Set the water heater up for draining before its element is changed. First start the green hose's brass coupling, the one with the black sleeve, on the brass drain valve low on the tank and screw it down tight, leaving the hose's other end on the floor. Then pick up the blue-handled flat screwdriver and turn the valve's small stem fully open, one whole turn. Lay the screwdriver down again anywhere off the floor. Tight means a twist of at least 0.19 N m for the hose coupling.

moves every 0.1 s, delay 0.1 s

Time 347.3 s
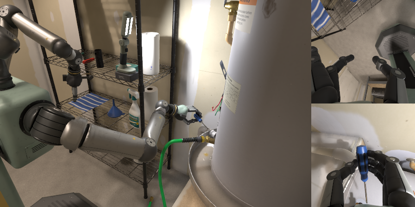C529 R563665506590539521535409522018t500481644i523516646m500517646r477517646e492643406 L390627499474595518536527411045t500533645i523397629m500470646r477399631e339527496

R483472497510486493500e509493466
R482471494510486496500e508493463
R480469490510485498500
R477469485509484501500
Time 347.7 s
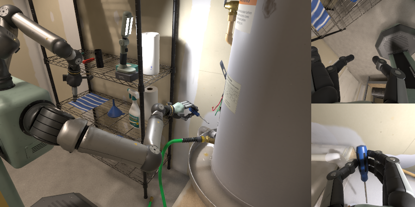C529 R556654505586526543521403516018t500481644i523516646m500517646r477517646e496640390 L390627499474595518536527411045t500533645i523397629m500470646r477399631e339527496

R474469479507484504500
R471471471503484507500e504473445
R471476465499485510500e505459448
R472481458496488513500e503449452
